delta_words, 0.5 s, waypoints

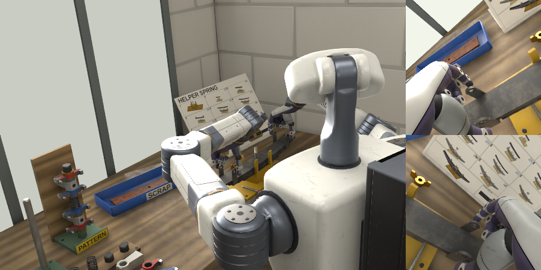R 238 678 1594, -1 100 1, -75 -1 66, 50, tips 15 2 124, 15 91 125, 6 44 74, -10 40 66, -21 39 59. L 21 680 1346, -1 100 1, 75 1 -66, 49, tips 15 -3 124, 15 -91 125, 6 -43 74, -10 -41 65, -22 -39 59. Base. Camera 1598, -3 38 92, 100 9 0

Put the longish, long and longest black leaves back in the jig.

R up 13 away 1 tipnear 1 close 1t500500500i500500500m500500500r500500500l500500500 L left 1 up 10 away 1 tipnear 1 close 1t500500500i500499500m500500500r500501501l500500500 B500500500
